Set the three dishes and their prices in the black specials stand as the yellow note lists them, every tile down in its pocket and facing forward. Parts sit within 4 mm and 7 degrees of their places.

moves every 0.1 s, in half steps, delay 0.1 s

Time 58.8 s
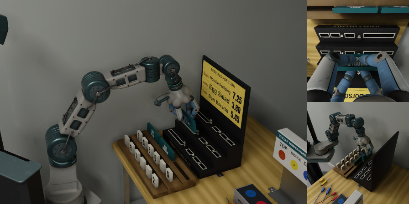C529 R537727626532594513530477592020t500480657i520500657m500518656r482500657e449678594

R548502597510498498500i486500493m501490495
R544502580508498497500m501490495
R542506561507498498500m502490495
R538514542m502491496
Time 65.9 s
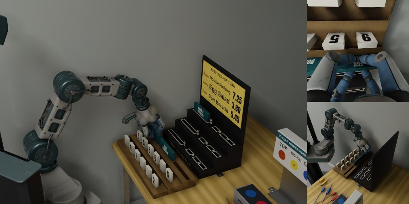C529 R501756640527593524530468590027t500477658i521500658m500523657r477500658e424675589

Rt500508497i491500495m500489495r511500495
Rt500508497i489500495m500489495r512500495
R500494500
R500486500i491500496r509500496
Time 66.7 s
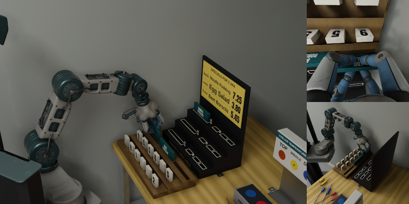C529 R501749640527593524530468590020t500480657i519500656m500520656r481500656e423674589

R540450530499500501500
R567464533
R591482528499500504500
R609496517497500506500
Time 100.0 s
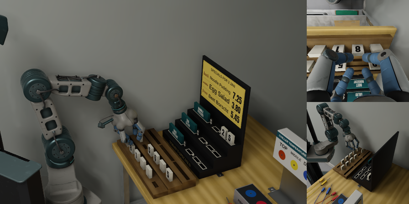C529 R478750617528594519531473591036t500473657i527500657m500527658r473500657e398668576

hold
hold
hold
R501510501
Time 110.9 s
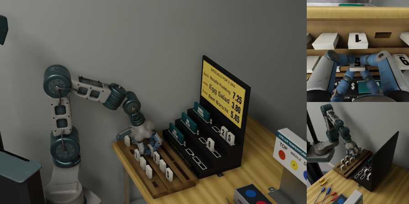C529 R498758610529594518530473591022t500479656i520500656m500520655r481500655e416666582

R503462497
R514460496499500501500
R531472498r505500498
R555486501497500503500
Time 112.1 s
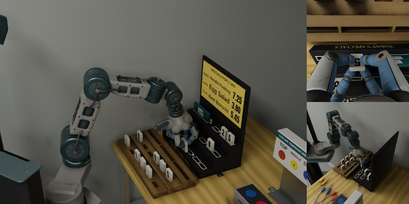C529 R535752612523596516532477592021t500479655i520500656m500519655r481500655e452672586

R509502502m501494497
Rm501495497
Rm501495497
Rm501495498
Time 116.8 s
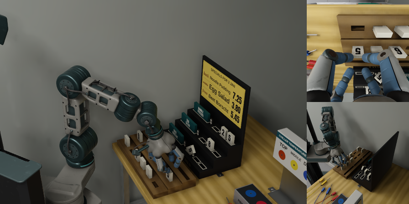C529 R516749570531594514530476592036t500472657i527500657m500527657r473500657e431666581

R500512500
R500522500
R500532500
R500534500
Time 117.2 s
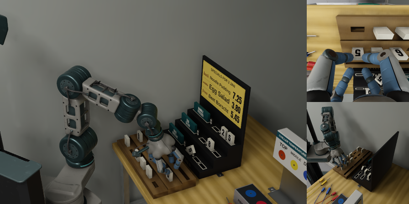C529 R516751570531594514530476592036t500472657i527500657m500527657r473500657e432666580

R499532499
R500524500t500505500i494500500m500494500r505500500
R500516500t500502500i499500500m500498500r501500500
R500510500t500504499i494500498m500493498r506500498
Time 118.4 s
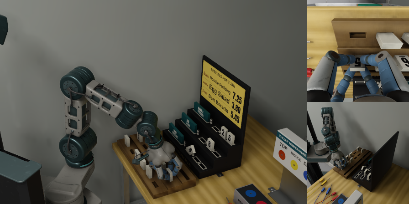C529 R516759570531594514530476592021t500479656i520500656m500519656r481500656e434667579

R500488500m500491496
R503476500
R504464501
R513460506
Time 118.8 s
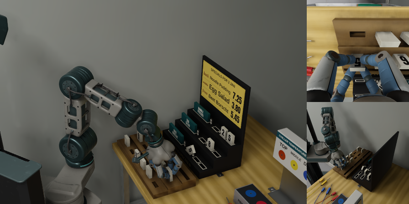C529 R516756570531594514530476592020t500480656i520500656m500519656r481500656e433666580

R528464514500500503500
R548476524499500504500
R566490535499500504500
R578500545499500504500
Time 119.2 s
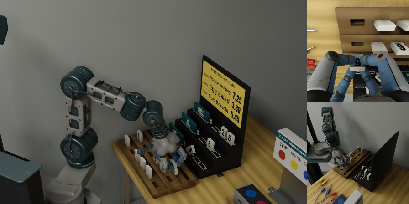C529 R522749573530595514531477592020t500480656i520500656m500518656r481500655e436667579

R586506551
R588512552499500501500
R582516547499500501500e580530507
R567516536499500501500
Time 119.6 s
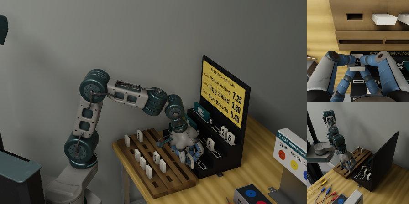C529 R539750583527596513532479593020t500480656i520500656m500518656r481500655e452669578

R545512524
R526506513
hold
Ri489500495m501492496r506500497
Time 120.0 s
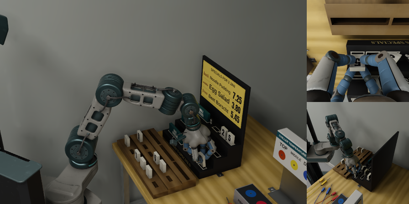C529 R550753589525596512532480593020t500480656i520500656m500518656r481500655e463674579

Rm501492496
R500500500m501492496
R500500500499500501500m502492497
R500502500497500506500m502492497
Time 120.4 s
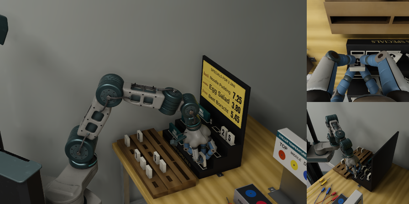C529 R550753589526596512532480593020t500480656i520500656m500518656r481500655e463674579

R501506501496500510500m502492497
R501510501496500510500m502492496
R501510501m502492496
R501510501500500500500m502492496
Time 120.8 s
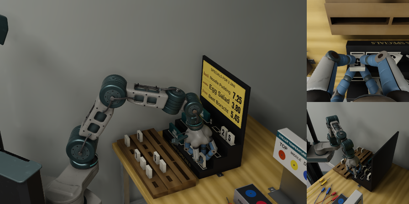C529 R550753589521597510533483593020t500480656i520500656m500518656r481500655e466675580

R500512500m502492497
R500512500501500499500m502492497
R500512500m502492497
R501512501500500497500m502492496
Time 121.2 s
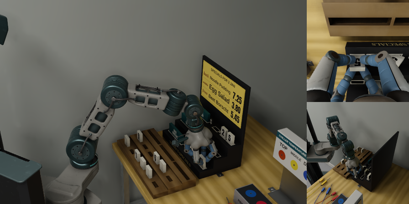C529 R550756589521597510533484593020t500480656i520500656m500518656r481500655e467675580

R501510501m502492496
R500506500m502492496
Rm502492496
Rm502492497r506499498
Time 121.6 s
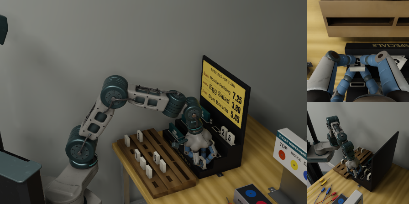C529 R550758589522597510533483593019t500480656i520500656m500518656r481500655e467676580

Rm502492497
Rm502492497
Rt500502499i494500497m501496498r503500499
R500500500t500501500i499500500m500499500r500500499
R500498500t500498500i502500500m500502500r498500500
Rt500496500i504500500m500504500r496500500
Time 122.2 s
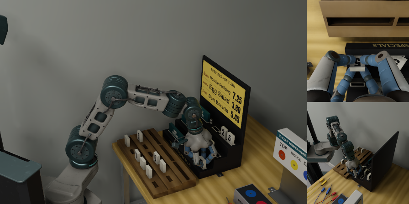C529 R550758589522597510533483593020t500479656i520500656m500519656r481500656e467676580

Rr497500500
hold
Ri502500500m500503500r498500500
Rt500498501i502500501m500504501r497500501
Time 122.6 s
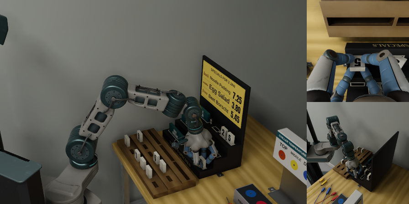C529 R550758589522597510533483593027t500476656i524500656m500522656r477500656e467676580

R500498500i503500501r497500501
R500488500503506500500t500498501m500503501r497500501
R500476500504512501500
R500462500506526503500r498500501
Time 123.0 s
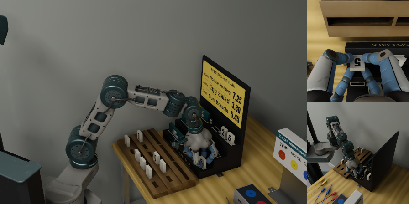C529 R550757589522597510534483592033t500474657i526500657m500526657r474500656e466675580

R500456500509540505500
R500466500513556506500
R501482501517568508500t500499500
R500496503519580509500
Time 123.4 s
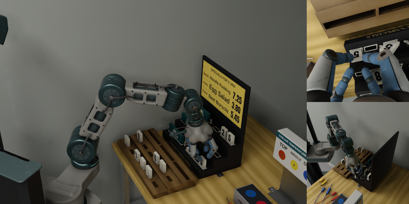C529 R550749589522597510553479582035t500473657i527500657m500527657r473500657e465674579

R499498501520588510500
R494500500519592512500
R489500498519594515500
R480500495517594518500
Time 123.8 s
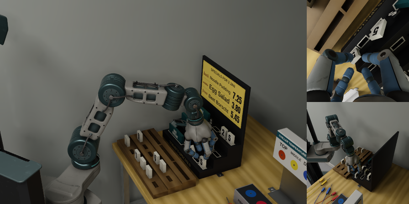C529 R550748590522597510594476526036t500472657i527500657m500527657r473500657e465673579

R470500492512594519500
R459500492507594522500
R447500493503594527500
R439500493499594528500
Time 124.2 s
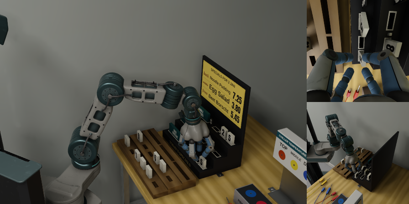C529 R544748588514599507590490458036t500472657i527500657m500527657r473500657e463673580

R433500494494596527500
R429500495489596525500
R427500494484594524500
R430500494481590521500
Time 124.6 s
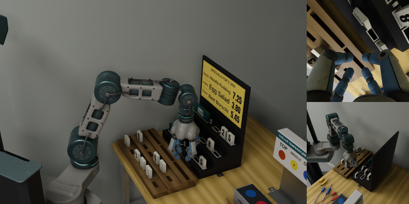C529 R529748587497600500543501410036t500472657i527500657m500527657r473500657e460672582

R436500494480582520500
R446502494481568515500
R459502495482552511500
R473502494486536506500
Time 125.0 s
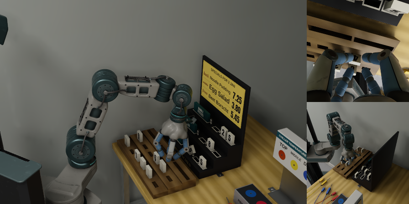C529 R515748585481598493486490401036t500472657i527500657m500527657r473500657e458672585

R483502495490522505500
R491502498496510504500
hold
hold
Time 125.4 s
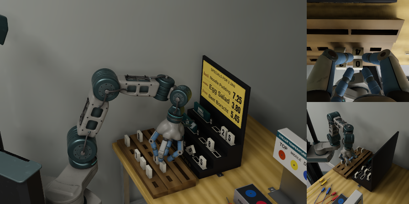C529 R511748584476597490468483407036t500472657i527500657m500527657r473500657e458672586

hold
R500510500
R500522500499500499500
R500532500
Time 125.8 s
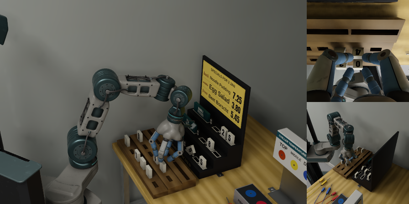C529 R511749584476596490468483407036t500472657i527500657m500527657r473500657e458672586

R500536500
R500532500e497516506
R500526500t500505500i494500500m500494500r506500500
R500516500t500502500i498500499m500498499r502500499
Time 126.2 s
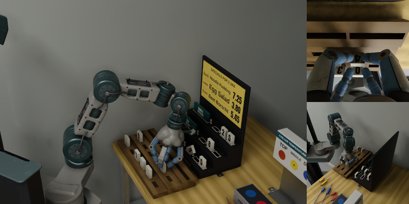C529 R511755584476596490468482407036t500472657i527500657m500527657r473500657e458674587

R501508499t500504499i494500498m500493498r507500498
Rt500504500i496500500m500495500r505500500
Ri497500501m500497501r503500501
R500500500t500503501i503500501m500503501r503500501
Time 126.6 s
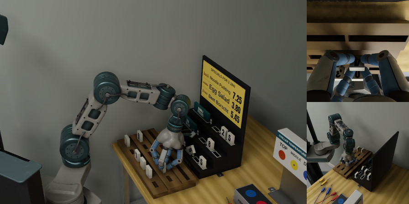C529 R511758584476597490468482407027t500476657i522500656m500522656r478500656e459676587

Rt500501500i498500499m500498499r502500499
Rt500503498i493500496m500492496r507500496
Rt500506496i488500495m500488495r511500494
hold
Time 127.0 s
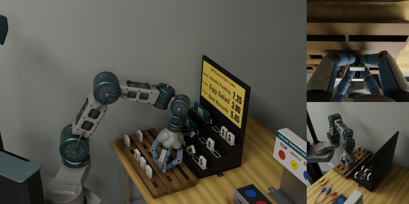C529 R511758584476597490468482407023t500479657i521500657m500520657r480500657e459675587

R500494500i491500496m500492496
R499484501
R500466500501494501500
R500448500503484503500
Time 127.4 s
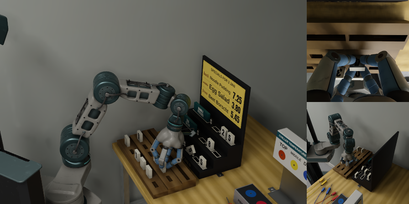C529 R511758584476597490468482407020t500480656i520500656m500519656r481500656e458675587

R506446503506470503500
R513460506507454504500
R523478510510436507500
R533492514513420509500
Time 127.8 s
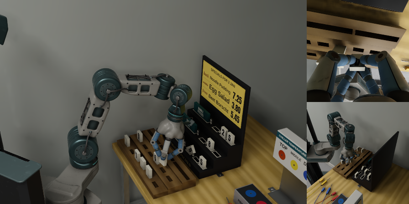C529 R512747585477597489489486402020t500480656i520500656m500518656r482500656e459671586

R543498517516408506500
R551500524519402506500
R555500528520398502500
R561500528520398499500i491499496m500493497r508499496
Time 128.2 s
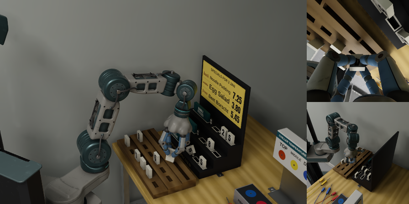C529 R521746588481597485550497414020t500480656i520500656m500518656r482500656e467670582

R560498527520398496500i491499496r508499496
R555498525518398492500i491499496r508499496
R549498523518398489500i491498496r508499496
R544500523515396486500i491498496r508498496
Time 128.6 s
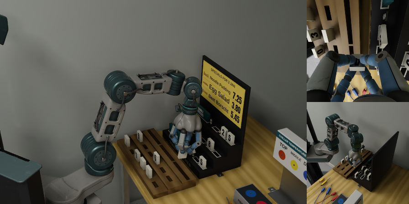C529 R534746593493599488595503470020t500480656i520500656m500518656r482500656e471671580

R538504521511396485500i491498496r508498496
R531508517509398484500i491498496r508498496
R523514513505400483500i491498496r508498497
R517518508503404481500i491498496r508498497
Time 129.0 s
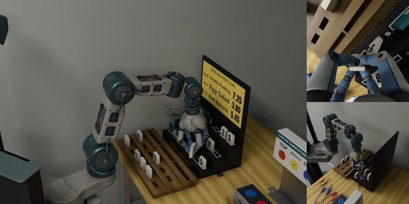C529 R542747598508600497590494544020t500480656i520500656m500518656r482500655e470669575

R510518507501416484500i491498496r508498497
R503516503499432486500t500506497i491498496r508498496
R501512501499450489500i491498496r508498496
R500508500500468492500i491498496m500494498r508498496
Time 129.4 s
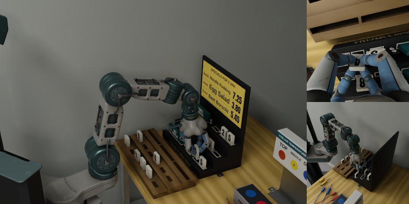C529 R545751599518598505552486584020t500480656i520500656m500518656r482500656e468668570

R499504499498484496500i491498496r508498496
R499502499i491498496r508498496
Ri491498496r508498496
Ri491498496r508498496
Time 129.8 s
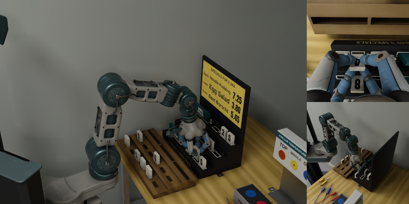C529 R545752599522597509532484593020t500480656i520500656m500519656r482500656e467668569

R500500500i491498496r508498496
Ri491497496r508498496
R500502503i491497496r508498496
R500506503501500501500i491497496r508497496
R500510500i491497496r508497496
R501512499i491497496r508497496
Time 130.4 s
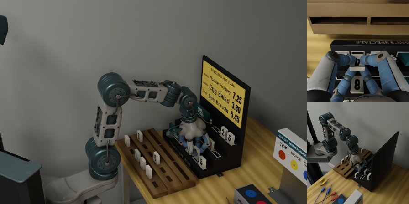C529 R545753600521597509532484593020t500480656i520500656m500519656r482500656e467668569

R500512500i491497496r508497496
R501510501i491497496r508497496
R501510501501502499500i491497496r508497496
R500512500i491497496r508497496
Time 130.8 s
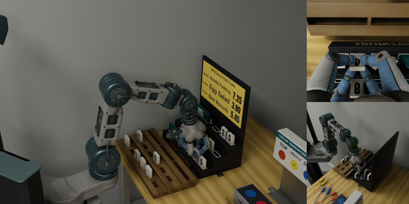C529 R545755600521597509532484593020t500480656i520500656m500519656r482500656e468668569

R500512500500500497500i491497496r508497496
R501510501i491497496r508497496
R501506501i491497496r509497496
Ri491497496r509497496
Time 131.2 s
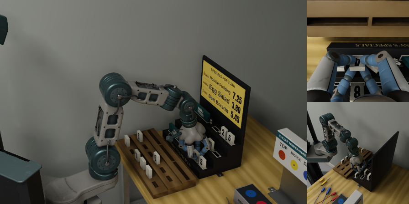C529 R545758600522597509533483593020t500480656i520500656m500519656r482500656e468668570

Ri491497496r509497496
R500502500i491497496r509497496
Ri491497496r509497496
Rt500503499i495498498m500497499r505498498
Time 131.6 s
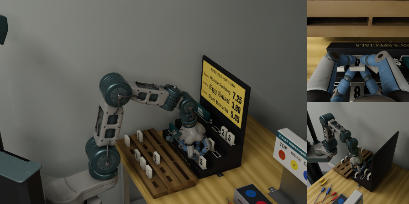C529 R545758600522597510533483593020t500480656i520500656m500519656r482500656e468668570

R500500500t500501500i499500500m500499500r501500500
R500498500t500498500i502500500m500502500r498500500
Rt500496500i504500500m500504500r496500500
hold
hold
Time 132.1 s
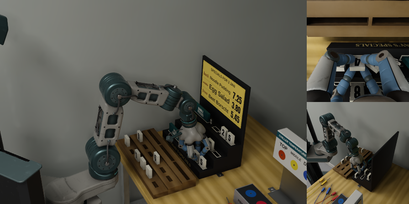C529 R545758600522597509533483593026t500477656i523500656m500522657r479500656e468668570

Ri502500500m500503500r497500500
Rt500498501i502500501m500504501r497500501
R500494500i503500501r496500501
R500486500503504500500t500498501
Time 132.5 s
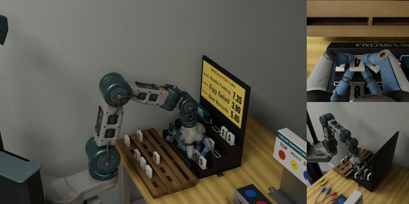C529 R545757600522597509533483593032t500475657i525500657m500525657r476500657e468668570

R500472500504516501500m500502500
R500460500506528503500t500499500
R499458499510544504500t500499500
R496466496513560506500
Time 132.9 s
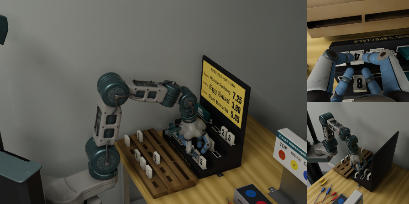C529 R545751600523597510546480587035t500473657i527500657m500527657r473500657e466668569

R491478492516576509500
R485490492519588512500
R479496487519594515500
R471498482518596516500
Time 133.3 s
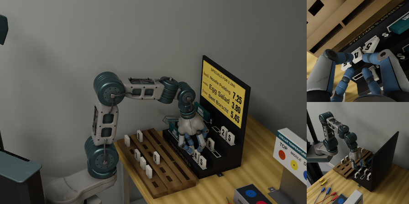C529 R543747598521597509586477545036t500473657i527500657m500528657r473500657e463667570

R462500479514598520500
R452500476510598525500
R446500473506598527500
R440500471503598527500
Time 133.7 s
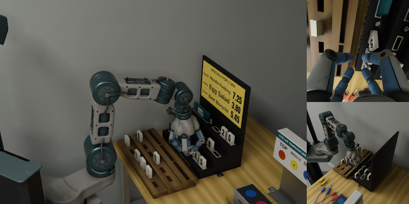C529 R534747593512599506596490475036t500473657i527500657m500528657r473500657e459667570

R433500470499600528500r499500500
R427500467493600529500
R423502466489600528500
R420504466486598525500
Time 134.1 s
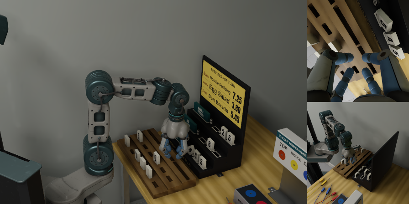C529 R521747588497600502563504423036t500473657i527500657m500528657r473500657e454666571

R425508467483594522500
R432512471480586520500
R443514476481572515500
R455514481485558511500
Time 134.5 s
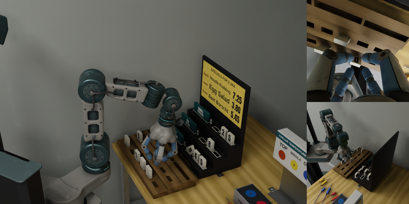C529 R503749580480598498493497400036t500473657i527500657m500528657r472500657e448666573

R468510488489540506500
R483506492493524505500
R491502498496510502500
hold
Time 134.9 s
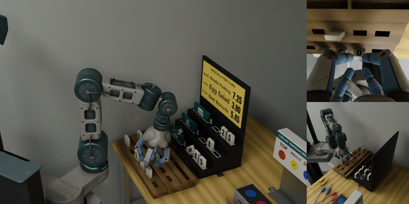C529 R497751578475597498467489406036t500473657i527500657m500528657r472500657e445666575

R500500500
hold
hold
R500510500
R500522500
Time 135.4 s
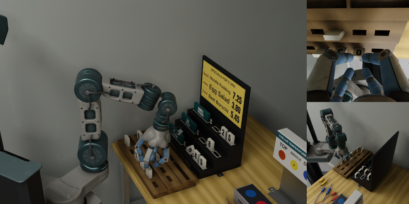C529 R497751578475597497467489406036t500473657i527500657m500528657r472500657e445666575

R500532500
R500534500
R500532500
R500526500t500505500i495500500m500494500r505500500
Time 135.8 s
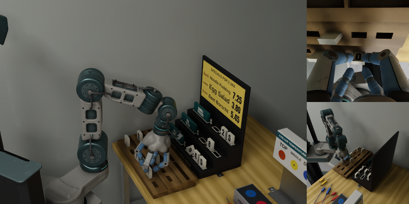C529 R497757578475597497468489406036t500473657i527500657m500528657r472500657e447666575

R500516500t500502500i499500500m500498500r501500500
R500508500500500500500t500504499i494500498m500494498r506500498
Rt500505500i495500500m500495500r504500500
Rt500504501i496500501
